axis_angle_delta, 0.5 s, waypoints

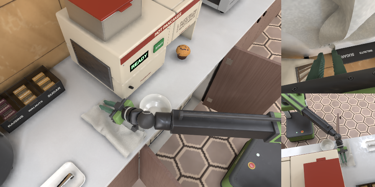R 977 565 38, 90 11 -41, -12 99 0, 20. Camera 503 858 953, 36 -42 -84, -75 -66 1

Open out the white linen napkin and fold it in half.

position: -10.6 -0.4 3.5; rotation: 0.07 -0.81 -0.58 10.4
